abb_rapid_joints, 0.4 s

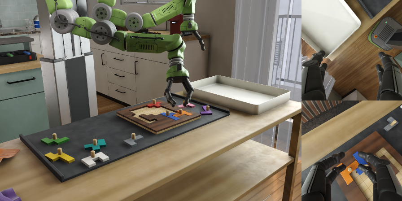R joints -28 12 49 25 116 97 -36, 615 -68 87, 36 -44 -83, -78 -63 0, 32, tips 18 -24 147, 18 24 147, -18 24 147, -18 -24 147. L joints 38 -29 90 55 124 151 114, 401 409 216, 9 -8 -99, -85 -52 -4, 126, tips 18 74 147, 18 -74 147, -18 -74 147, -18 74 147. Torso joints 776. Base. Camera 1186 -1064 484, -55 77 -32, 82 58 -2
T_ROB_R: MoveAbsJ [-28.3,12.2,49.3,25.0,116.4,97.0,-36.3], vmax, fine, tool0;
T_ROB_R: g_MoveTo 31.5;
T_ROB_R: Set_thumb [18.4,-24.0,147.0];
T_ROB_R: Set_index [18.4,23.5,146.9];
T_ROB_R: Set_middle [-18.4,23.9,146.7];
T_ROB_R: Set_ring [-18.4,-23.7,146.6];
T_ROB_L: MoveAbsJ [37.8,-29.1,89.8,55.3,124.4,151.4,113.7], vmax, fine, tool0;
T_ROB_L: g_MoveTo 126.1;
T_ROB_L: Set_thumb [18.4,74.0,146.6];
T_ROB_L: Set_index [18.4,-74.1,146.5];
T_ROB_L: Set_middle [-18.4,-74.1,146.5];
T_ROB_L: Set_ring [-18.4,74.1,146.5];
Set_torso [776.4];
Set_base [0.0,0.0,0.0];

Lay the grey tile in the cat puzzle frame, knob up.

T_ROB_R: MoveAbsJ [-20.8,9.7,52.6,25.2,112.3,104.7,-33.2], vmax, fine, tool0;
T_ROB_R: g_MoveTo 31.9;
T_ROB_R: Set_thumb [18.4,-24.1,147.0];
T_ROB_R: Set_index [18.4,23.9,147.0];
T_ROB_R: Set_middle [-18.4,23.7,147.2];
T_ROB_R: Set_ring [-18.4,-24.1,146.7];
T_ROB_L: MoveAbsJ [37.8,-28.9,88.9,55.8,124.9,150.8,114.1], vmax, fine, tool0;
Set_torso [779.7];
Set_base [-0.1,-0.1,0.0];
